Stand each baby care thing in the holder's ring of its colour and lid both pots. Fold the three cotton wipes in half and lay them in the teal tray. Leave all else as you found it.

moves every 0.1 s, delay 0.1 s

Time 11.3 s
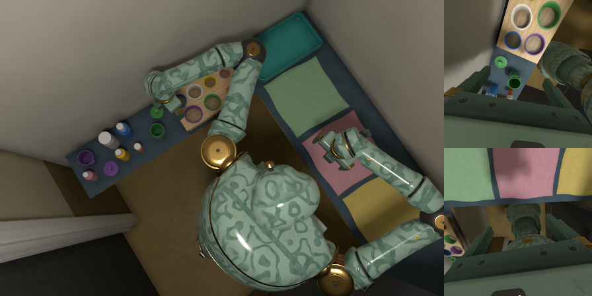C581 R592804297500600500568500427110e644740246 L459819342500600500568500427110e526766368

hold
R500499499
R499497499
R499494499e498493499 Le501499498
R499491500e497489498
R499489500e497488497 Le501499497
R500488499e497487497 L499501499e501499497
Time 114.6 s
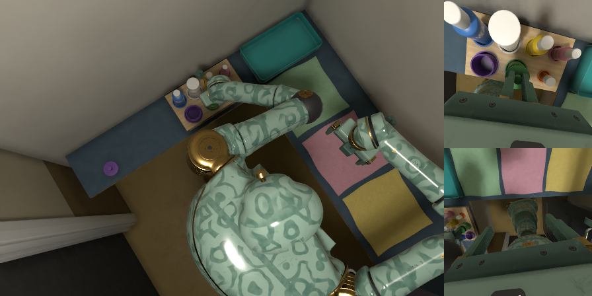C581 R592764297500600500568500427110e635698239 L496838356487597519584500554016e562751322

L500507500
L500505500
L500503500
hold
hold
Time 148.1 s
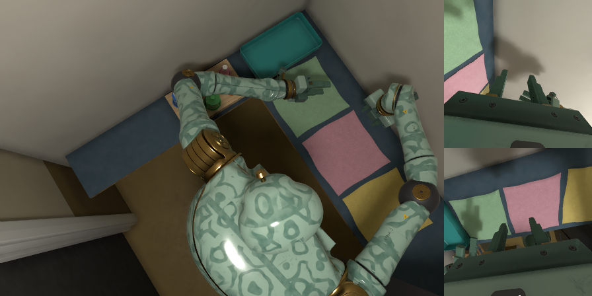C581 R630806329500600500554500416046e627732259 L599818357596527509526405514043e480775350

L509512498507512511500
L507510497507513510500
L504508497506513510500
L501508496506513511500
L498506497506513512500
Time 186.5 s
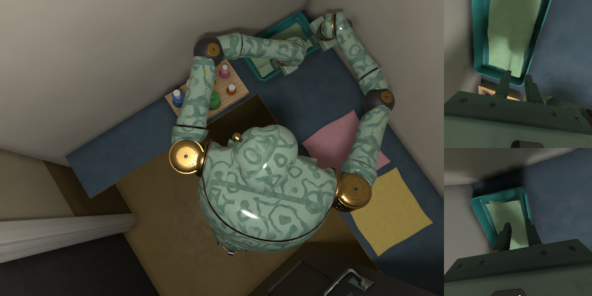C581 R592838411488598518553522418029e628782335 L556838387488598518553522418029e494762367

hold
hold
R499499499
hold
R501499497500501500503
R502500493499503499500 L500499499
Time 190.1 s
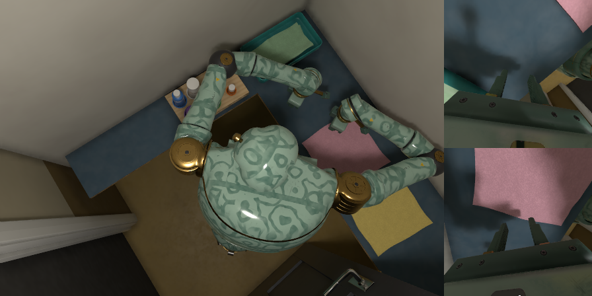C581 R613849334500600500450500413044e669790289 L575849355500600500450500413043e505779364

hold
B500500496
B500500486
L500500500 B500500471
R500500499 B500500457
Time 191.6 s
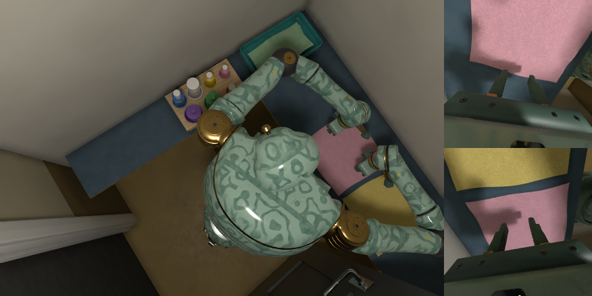C581 R638849291500600500417500444044e669790226 L614849327500600500417500444043e555779366

hold
hold
R500503499 L500503499 B500500500
R500507499 L501507499
R501513498500501500500 L501512498500501500500
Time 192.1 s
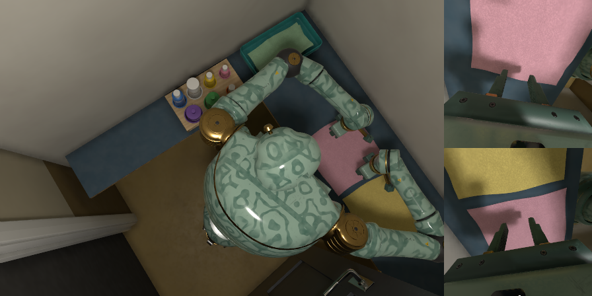C581 R639850289500600500416500446044e668791223 L616850325500600500416500446043e557780365

R501517498 L502517498
R502519497500501500500 L502520498
R502519497501501500500 L502519498500501500500
R501514498 L501514498
R500509499 L501509499
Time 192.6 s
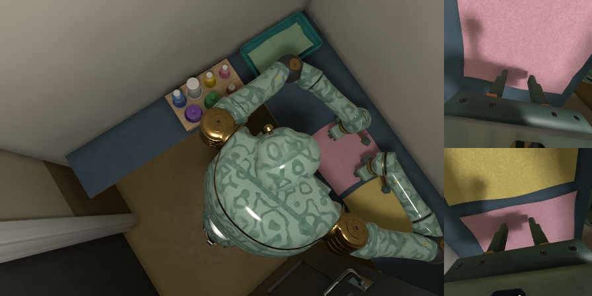C581 R640860288499600500415499447044e667794222 L617860324499600500415499447043e558787363

hold
hold
hold
R500500499 L500500500
R500501499 L500501500
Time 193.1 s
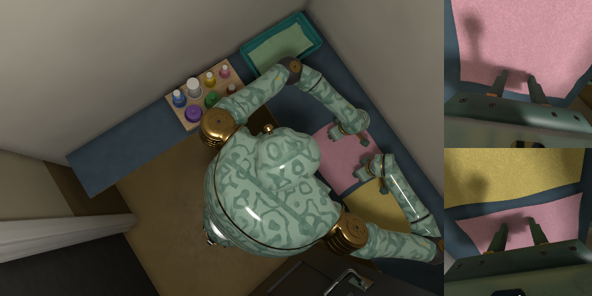C581 R640861288500600500415500447044e667795221 L617861324500600500415500447043e558787362

R500502500 L499502499
R499502500 L499503499
R499502500 L500503500
R499502500 L500502500
R500503500 L499502500
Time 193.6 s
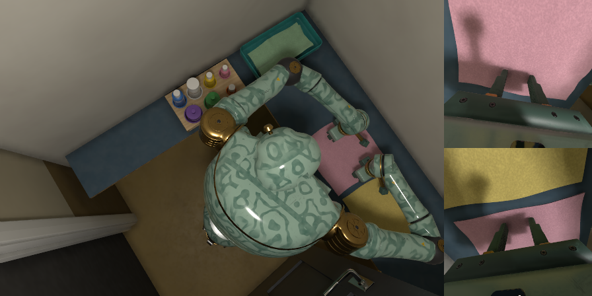C581 R640863288500600500415500447044e667795222 L617863324500600500415499447043e558788362

R500503500 L499503500
R500502499
R500503499
hold
R500502499
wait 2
R500502499500501500490 L500502500500500500490
R500502499500501500490 L500502500500500500490
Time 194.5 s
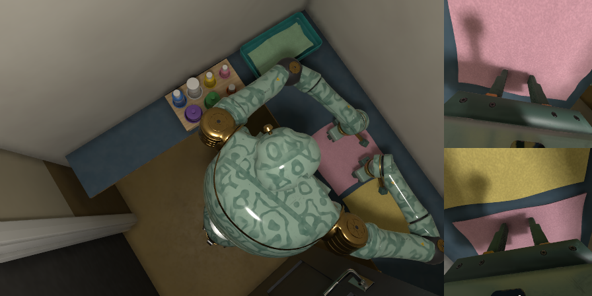C581 R640863288500600500415500447043e666796221 L617863324500600500415500447043e558789362

hold
L499503500500500500503
R500502500499500500494 L499503500500500500496
L499502500
hold
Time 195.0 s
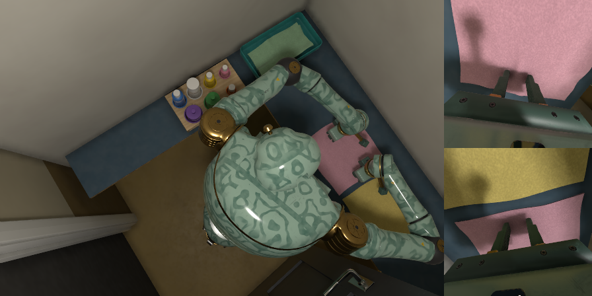C581 R640863288500600500415500447030e666796222 L617863324500600500415500447031e558789362

R500500500 L500500500
hold
hold
R500500500500500500503
hold
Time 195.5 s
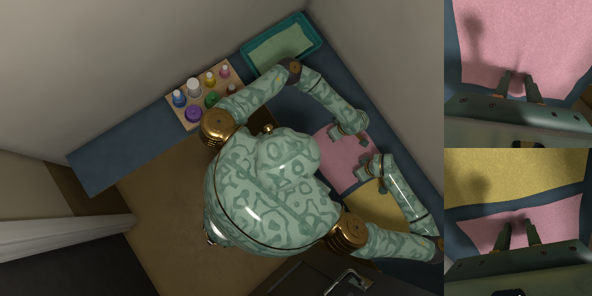C581 R640863288500600500415500447032e667796222 L617863324500600500415500447030e558788362

R500501500500500500490 L500501500500500500490
R500501500500500500490 L500501500500500500490
R500501500500500500490 L500501500500500500490
R500502500500500500490 L500502500500500500490
R499502499500500500494 L500502500500500500492
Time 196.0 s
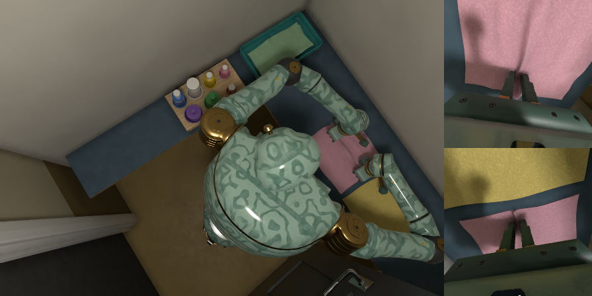C581 R640863288500600500415500447013e666796222 L617863324500600500415500447012e558789362

R499501499500500500493 L500502500500500500494
R500502500 L500502500500500500495
R501502500
hold
hold
L500502501
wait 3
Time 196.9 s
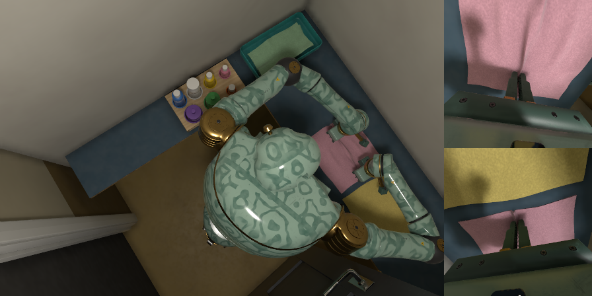C581 R640863288500600500415500447004e666796222 L617863324500600499415500447005e558789362

hold
hold
hold
hold
hold
hold
hold
hold
hold
hold
hold
hold
hold
hold
hold
hold
hold
hold
hold
hold
hold
R501503500
R501502500
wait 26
R501501500 L500500501
R501499500 L500498501
R501495500 L500496501
R500491500 L500492500
R500488500 L500488500500500500490
R500485500 L500485500
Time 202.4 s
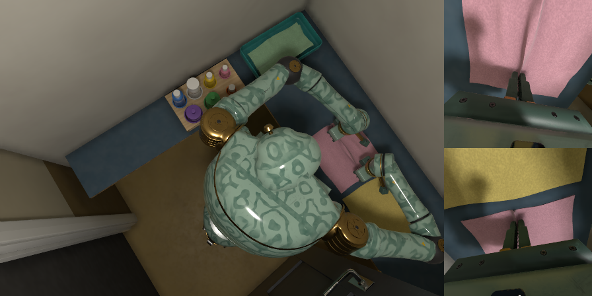C581 R640861288500600500415500447004e667794222 L617860324500600499415500447004e558786363

R500482499 L500482500
R500480499 L500479500
R499477500 L499478500
R500477500 L499477500
R500477499 L500476500
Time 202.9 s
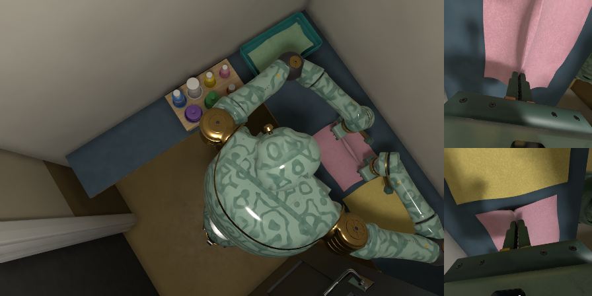C581 R640850288500600500415500447004e668790221 L617850324500600499415500447004e558779365

R500476499 L500476499501500500500
R499476500 L500477499
R499476500 L500477500
R500476500 L499476500
R500477500 L499477500
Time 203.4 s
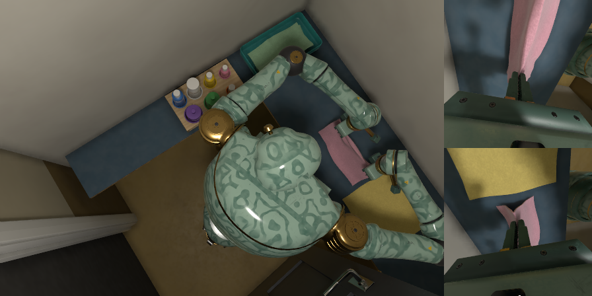C581 R640837288500600500415500447004e669784222 L617837324500600500415500447004e558770365

R500478500 L500477500
R500479499 L500479499
R500481499 L500481499
R499484500 L499484500
R499487500 L500487500
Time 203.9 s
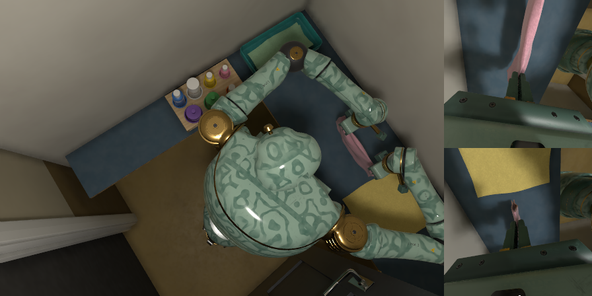C581 R640825288500600500415500447004e670779223 L617825324500600500415500447004e557763365

R500490500 L500490500
R500493500500500499500 L500493500
R500495500 L499495500
hold
hold
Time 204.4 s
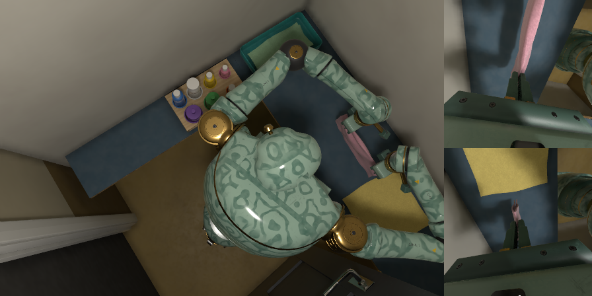C581 R640821288500600500415500447004e670778223 L617821324500600500415500447004e557760365

hold
hold
hold
hold
hold
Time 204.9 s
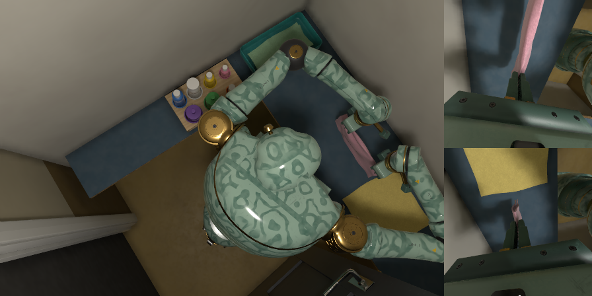C581 R640821288500600500415500447004e670778223 L617821324500600500415500447004e557760365

B500500501
B500500509
B500500523
B500500537
B500500549
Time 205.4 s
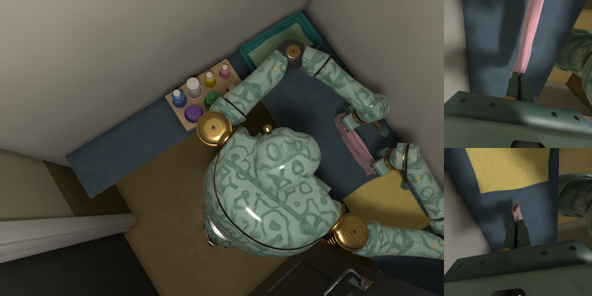C581 R639821293500600500418500443004e672778232 L614821328500600500418500443004e550760366

B500500560
B500500567
B500500572
B500500570
B500500567
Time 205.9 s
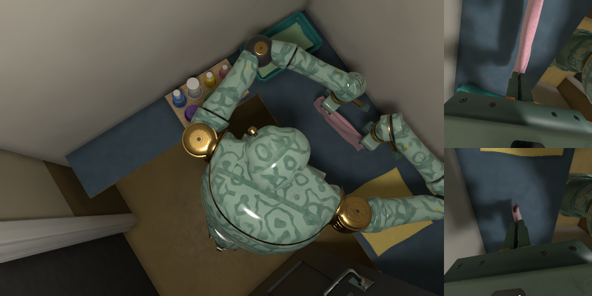C581 R629821314500600500431500427004e674778260 L597821344500600500431500427004e529760367

B500500560
B500500550
B500500536
B500500523
hold
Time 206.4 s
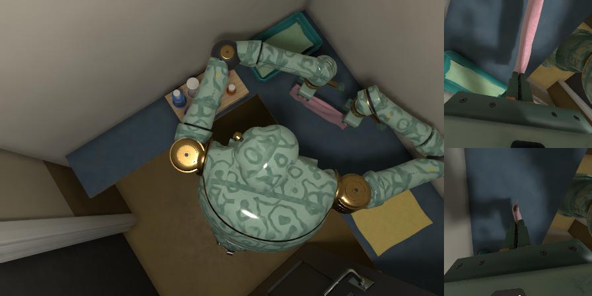C581 R614821333500600500449500414004e671778291 L577821355500600500449500414004e505760363

hold
hold
hold
hold
hold
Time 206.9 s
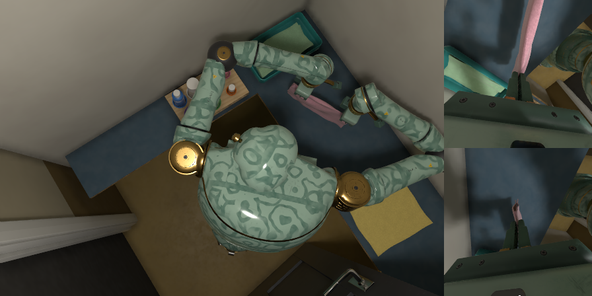C581 R614821334500600500449500414004e671778291 L577821355500600500449500414004e505760363

R500499501500499500500
R499499504501498500500 L499499500500499500500
R498499508501497499500 L498499502501498500500
R497498511502496499500 L497499503501497499500
R496498515503494499500 L496499504501496499500
R496498517503492499500 L495498504502495499500
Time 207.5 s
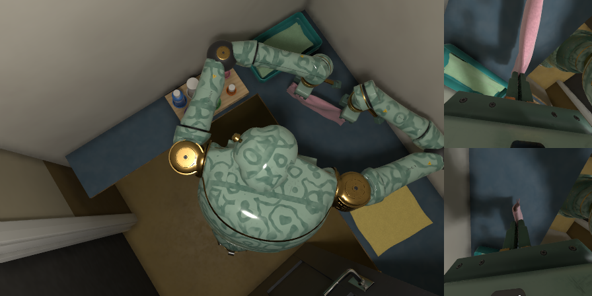C581 R613821338501600503454503411004e669777295 L576821356501600501452501412004e503760364

R496497520503491498500 L493497507503493499500
R495496523504491498500 L490497511504490498500
R494497524504490499500 L487497515505487498500
R494497526504490499500 L486496516506486498500
R494497528505489499500 L488496514506487498500
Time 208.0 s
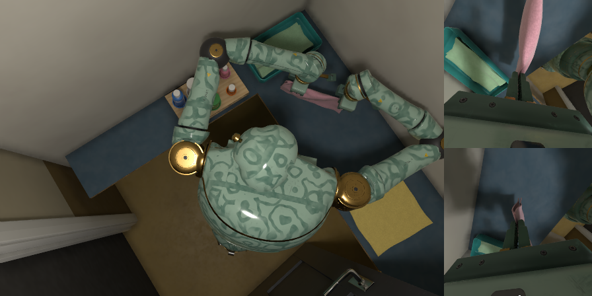C581 R610820350503600509470509405004e665776303 L571820362503600509469509405004e497756365

R493497529506488499500 L490497511505489499500
R493498529506489499500 L490497512505489499500
R492498530506489499500 L489497514505487499500
R491498530506488499500 L488498515506486500500
R491498530506488500500 L489499515507486500500
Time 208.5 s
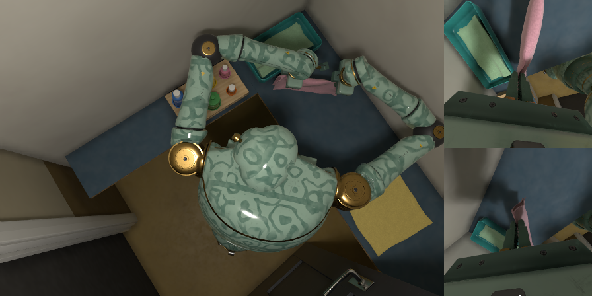C581 R607819365502598518489518402004e661775309 L566819369502598518489518402004e493753365

R492499529506488500500 L492499512506489500500
R491499529506489500500 L494499509504491500500
R491499529506489500500 L493499511504489500500
R490500529506488501500 L491499514506487501500
R490500529505488501500 L492499513506488501500
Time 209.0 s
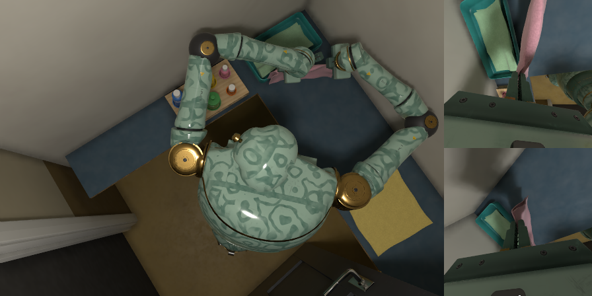C581 R602818383496596528513529405004e654776318 L560818377496596528513528405004e492748363

R490499529505489501500 L494499511505490501500
R489499529506489502500 L494499511505490501500
R488499528506488502500 L493499513505488501500
R488499528506489502500 L493499515506487502500
R488499528506489502500 L494499516506486502500
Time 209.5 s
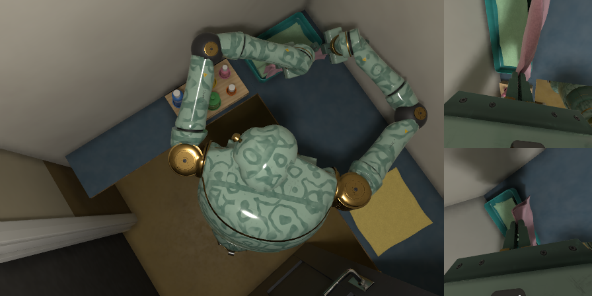C581 R596818399487593535532537413004e647778324 L557818384487593535532538413004e495746362

R488500528505489502500 L495499513505489502500
R488500528505489503500 L496499509504493502500
R486499527506491503500e482509511 L493499513505493502500
R486499527507493503500 L490499518506492503500
R484500527507496504500 L487499522508494504500
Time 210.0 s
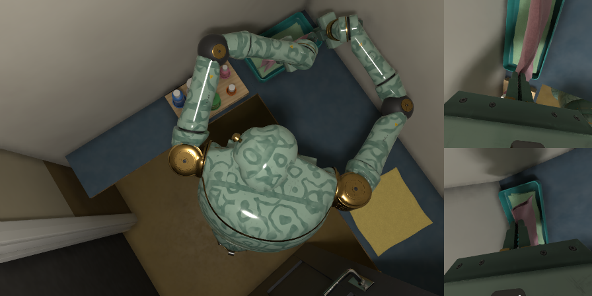C581 R589818414476588540546547425004e637781331 L553818392476588540545547424004e499745361

R484499527508499505500 L485500525508498505500
R483500527509500506500 L483500526508499505500
R483502526508500505500 L482501525508500505500
R484504524508500505500 L484504523508500504500
R485507521507500505500 L486508521507500504500
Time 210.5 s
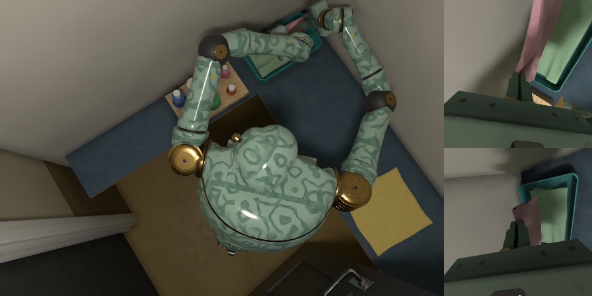C581 R580819429467580551543561433004e626785336 L545819406467579551543561433004e498747362

R488510517506501504500 L489510517505500503500
R491511514505501503500 L491510514504500503500
R493510511504500502500 L492509510504500502500
R494507508 L494507507503500501500
R496505505502501501500 L496505505502500501500
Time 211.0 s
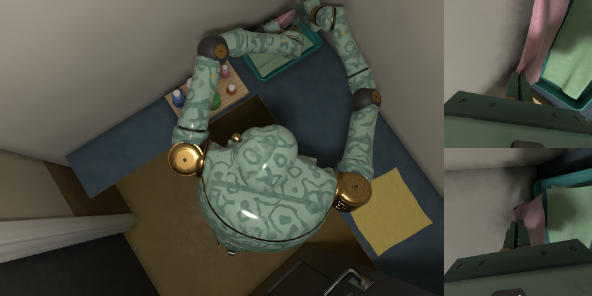C581 R575825438463573557540568439004e618789338 L540824414463573558540568439004e497752364

R498502503 L498503503
R500501501501500501500
hold
hold
hold
